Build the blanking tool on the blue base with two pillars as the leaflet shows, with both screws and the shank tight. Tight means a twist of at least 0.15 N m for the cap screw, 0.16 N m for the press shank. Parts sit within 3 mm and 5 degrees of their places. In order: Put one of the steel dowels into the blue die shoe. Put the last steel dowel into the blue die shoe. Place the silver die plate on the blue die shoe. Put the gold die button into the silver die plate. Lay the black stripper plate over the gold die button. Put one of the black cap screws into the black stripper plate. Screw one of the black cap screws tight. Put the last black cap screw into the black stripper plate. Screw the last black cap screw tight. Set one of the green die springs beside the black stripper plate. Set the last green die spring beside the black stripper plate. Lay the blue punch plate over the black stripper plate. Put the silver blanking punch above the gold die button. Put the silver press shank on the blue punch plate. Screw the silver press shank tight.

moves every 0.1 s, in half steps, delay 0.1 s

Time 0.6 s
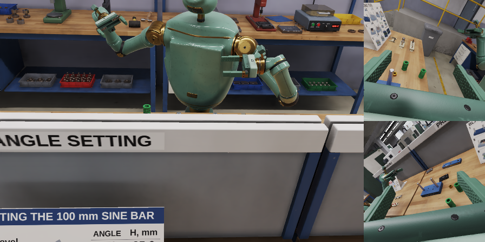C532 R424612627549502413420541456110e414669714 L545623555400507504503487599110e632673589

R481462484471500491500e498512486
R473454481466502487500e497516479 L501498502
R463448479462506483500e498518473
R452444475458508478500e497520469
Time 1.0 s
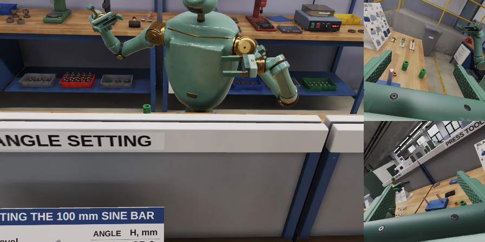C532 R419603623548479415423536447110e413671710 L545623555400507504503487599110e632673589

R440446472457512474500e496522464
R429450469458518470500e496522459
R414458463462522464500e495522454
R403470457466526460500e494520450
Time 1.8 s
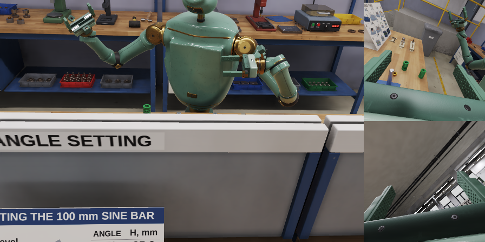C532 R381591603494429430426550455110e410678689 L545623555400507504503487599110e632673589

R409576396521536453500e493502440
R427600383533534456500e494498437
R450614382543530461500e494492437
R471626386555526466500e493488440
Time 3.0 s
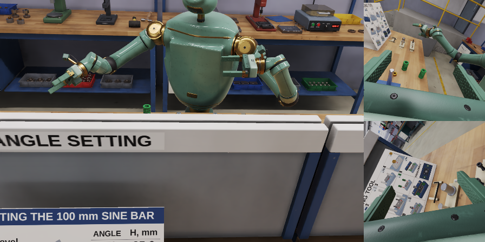C532 R370660550437536431454554571110e407668653 L545623555400507504503487599110e632673589

R524552503556496510500e498476470
R518540509549494511500e499478474
R515530511543494511500e500482479
R510520512535496507500e500484482
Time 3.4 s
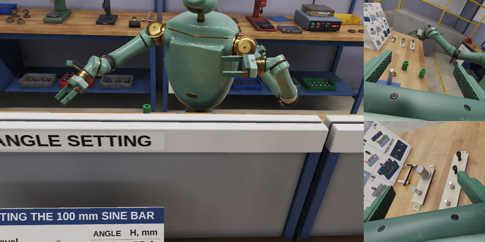C532 R375671551435555447447518583110e406664647 L545623555400507504503487599110e632673589

R506514510526498506500e498488486
R505508506517498504500e499492490
R504504505510498502500
hold
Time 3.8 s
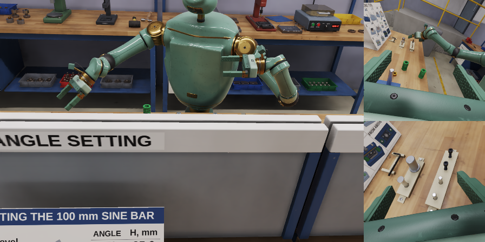C532 R377674552434561456445501583110e406662645 L545623555400507504503486599110e632673589

hold
hold
R497520503500500500468
R494544505500500500460
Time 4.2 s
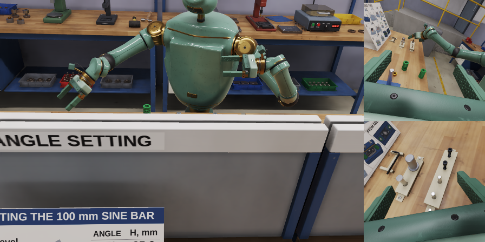C532 R377676553434561456445500583110e406662646 L545623555400507504503487599110e632673589

R490560506497502500460
R491564505497500500460
R493558504500500500464
R494544500
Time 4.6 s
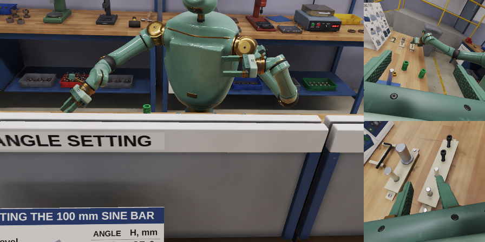C532 R375689554433561456445500584034e407666649 L545623555400507504503486599110e632673589

R497538497
R497530500
R498518501
hold
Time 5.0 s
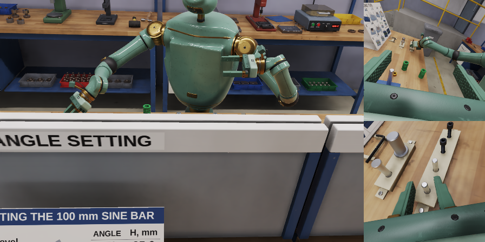C532 R374695553433561457445500584034e408668649 L545623555400507504503487599110e632673589

hold
R500498500500500500466
hold
hold
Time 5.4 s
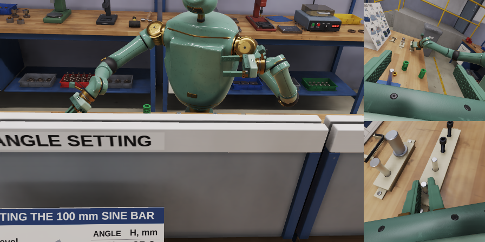C532 R374696553433561457445500584009e408668649 L545623555400507504503487599110e632673589

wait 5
R503498500
hold
hold
R501478502
R504456502500498500500
R520442502500494500500
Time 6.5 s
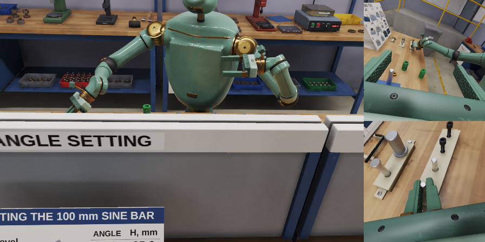C532 R374693553433561456445500584009e407667649 L545623555400507504503486599110e632673589

R542440503500488500500
R572460504500480500500
R596484505500472500500
R608496503500470500500
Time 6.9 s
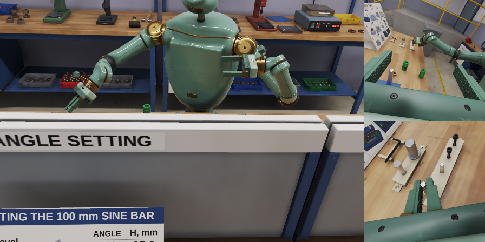C532 R386683554439560449436500577009e406666651 L545623555400507504503487599110e632673589

R610498503500468500500
R610498503502468499500
R610498506502468499500
R610498506500468500500
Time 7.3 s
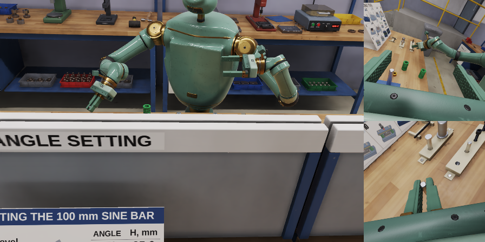C532 R410682554453561436420500559009e407669652 L545623555400507504503486599110e632673589

R613498506500468500500
R613498506500468500500
R613498506500468500500
R613498506502468499500
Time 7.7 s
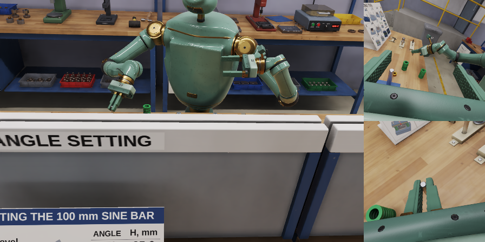C532 R434681555469560427408500539009e410672649 L545623555400507504503487599110e632673589

R613498506502466499500
R611496508500466500500
R611496508500468500500
R613496509500468500500
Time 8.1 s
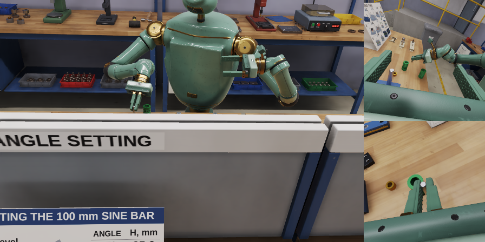C532 R458681557488561421401500515009e416674643 L545623555400507504503487599110e632673589

R611498508500468500500
R613496509500468500500
R611496510500468500500e543512464
R610496506499468498500e547510463
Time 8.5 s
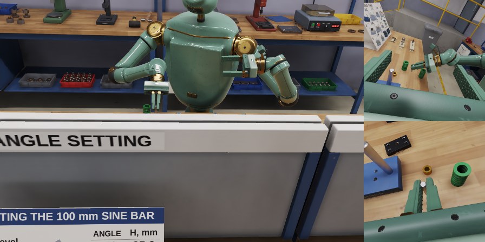C532 R482680558506561421400499492009e424677635 L545623555400507504503487599110e632673589

R610498496500470497500e549504459
R600498475502474499500e552496450
R589500453500478500500e554490449
R567506430
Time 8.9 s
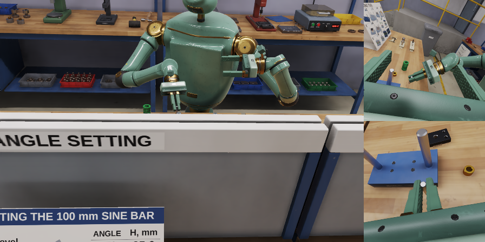C532 R505680555523561424404500471009e436676624 L545623555400507504503487599110e632673589

R542510420499496498500
R524522435
R510532460
R501522483
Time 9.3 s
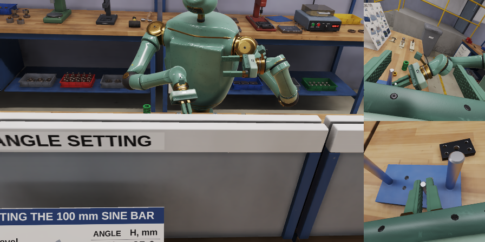C532 R514684540526561425405500468009e443674618 L545623554400507504503486599110e632673589

R496508495498500501500
R497502500
hold
hold
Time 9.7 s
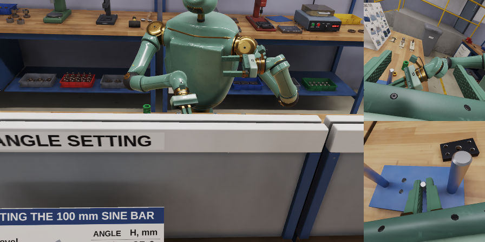C532 R514686539526561425405500468009e443675618 L545623555400507504503487599110e632673589

hold
hold
R497500500
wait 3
R498504501502500499500
R496508501
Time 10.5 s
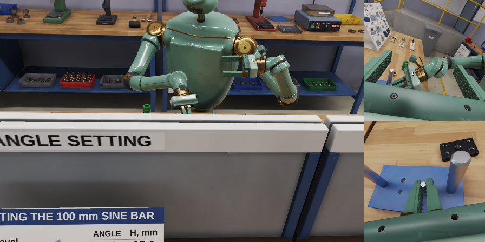C532 R514686539526561425405500468009e443675619 L545623555400507504503487599110e632673589

R496514501502500499500
R500518503
R501524502
R501526502
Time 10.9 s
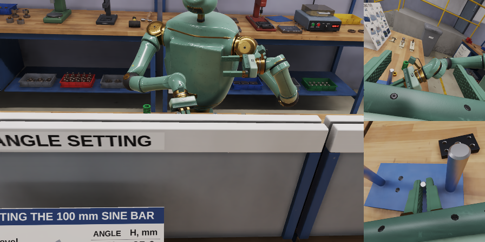C532 R514690539526561425405501468009e442676620 L545623555400507504503487599110e632673589

R500518503
R500506503
hold
hold
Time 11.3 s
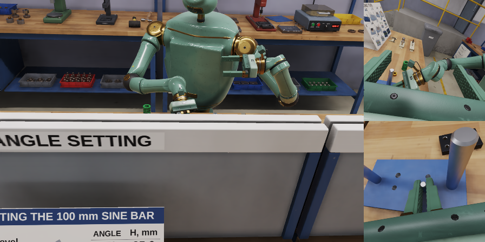C532 R514693539526561425405501468009e442677621 L545623555400507504503487599110e632673589

R500498500500500500500
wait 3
R500500503500500500510
hold
hold
R500498500
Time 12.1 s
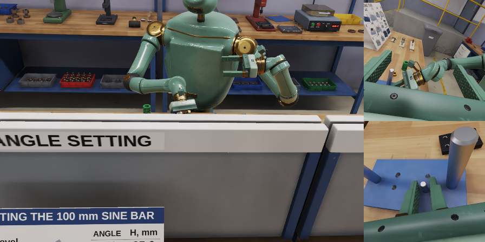C532 R514693539526561425405501468019e442677621 L545623555400507504503487599110e632673589

R500494503
R498486510
R490472519500502500500
R478450529500504500500
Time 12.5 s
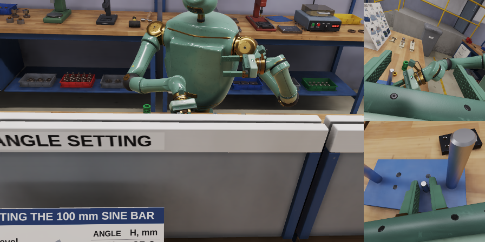C532 R513691540526561425405501468019e441676621 L545623555400507504503487599110e632673589

R455442533500508500500
R420458523500518500500
R394478511500526500500
R383492505500530500500e451502539
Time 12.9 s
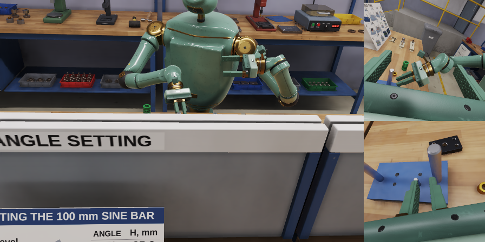C532 R500681546519561423403501477019e432674625 L545623555400507504503487599110e632673589

R379498503500532500504
R379500503500532500500
R379498503500532500506
R379498503501532502500
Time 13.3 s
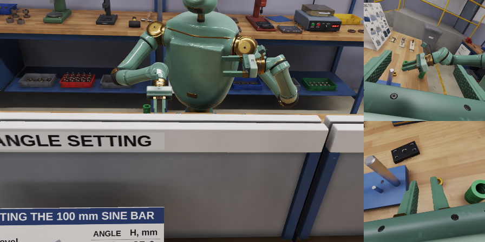C532 R475681547502560420400501499026e421674634 L545623555400507504503487599110e632673589

R380498505500532503504
R383498505498530501500
R383498505500530500504
R382500506500532500500e473492533
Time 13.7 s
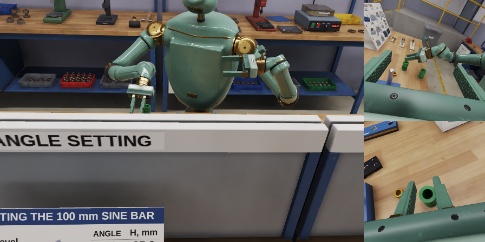C532 R449681547483560422402501522034e413671642 L545623555400507504503487599110e632673589

R382498506498532501500e479492531
R383498505500530503500e479488528
R382496506501530502500
R383498508500532500500
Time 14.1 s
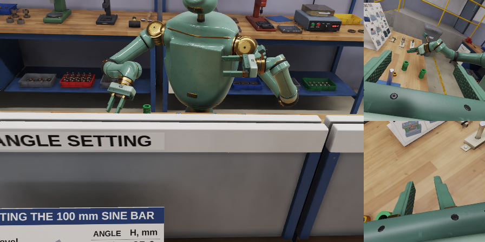C532 R427680548467560427409500541034e409669647 L545623555400507504503487599110e632673589

R383498508498532501500
R384498509498530501500
R386496508498530501500
R386496508500530503500
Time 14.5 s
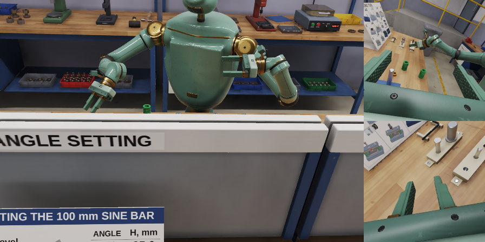C532 R398680550450560438422500563034e405665651 L545623555400507504503486599110e632673589

R384496509500530503500
R387498509500530500500
R399504507500528500500
R426516505498520501500
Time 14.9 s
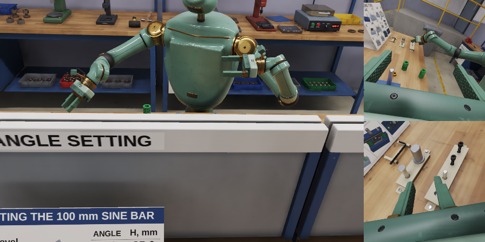C532 R373680552437560451439500579034e405662649 L545623555400507504503487599110e632673589

R456520504500512503500
R480512504
hold
hold
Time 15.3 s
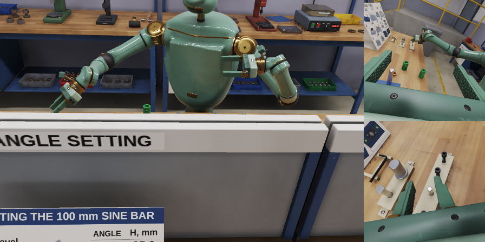C532 R365684553433559456445499583034e405662648 L545623555400507504503487599110e632673589

R502500499
hold
hold
hold
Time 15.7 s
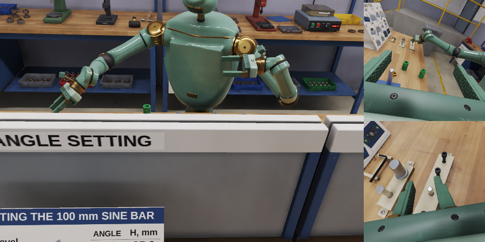C532 R365684553433559456445499583034e405662648 L545623555400507504503487599110e632673589

hold
hold
R501498502
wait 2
R494516502499502498500
R488534505
R490540503497500500500
R493536501
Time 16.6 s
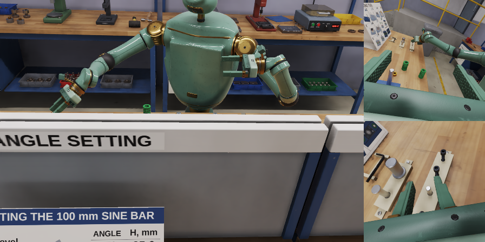C532 R363688553433559456445500584034e405663649 L545623555400507504503487599110e632673589

R494534500
R497528497
R499516498
hold
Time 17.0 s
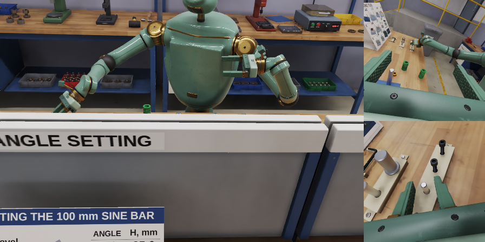C532 R362695553432559456445500584034e406665649 L545623555400507504503486599110e632673589

hold
R501500502500500500466
hold
hold
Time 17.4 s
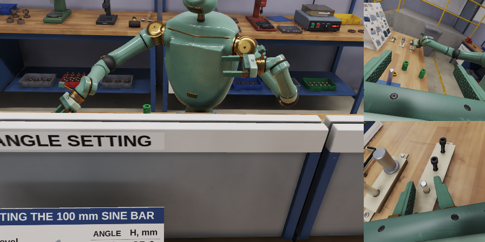C532 R362696553432559456445500584009e406665649 L545623555400507504503487599110e632673589

R500498500
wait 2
R501478502
R504456502
R520440499500496500500
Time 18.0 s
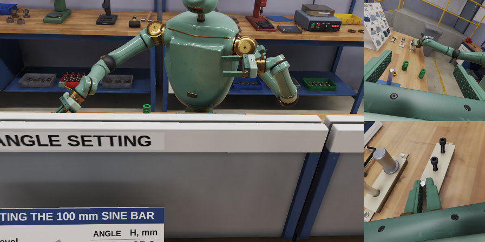C532 R362693553432559456445500584009e406664649 L545623555400507504503486599110e632673589

R543438498500490500500
R574454497500482500500
R600476494502476499500
R613486493502474499500
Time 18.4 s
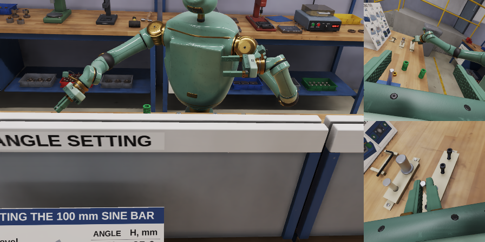C532 R374682552437559449437501578009e404663651 L545623555400507504503487599110e632673589

R614488492500474500500
R614488492500474500500
R615490494500472500500
R618490494500472500500
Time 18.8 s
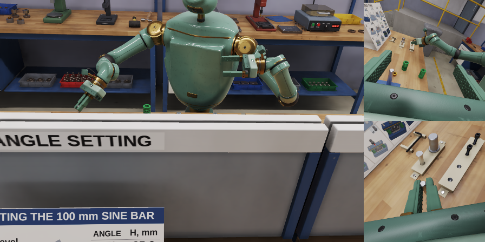C532 R399679550448559438423500564009e406666650 L545623555400507504503486599110e632673589

R615488494502474499500
R615488494502474499500
R613488493500474500500
R614488495500472500500
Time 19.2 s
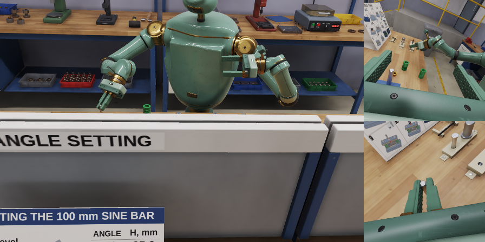C532 R423676549461559429412500548009e410668645 L545623555400507504503487599110e632673589

R617486495500472500500
R617486495500474500500
R614488495500474500500
R612488496500474500500
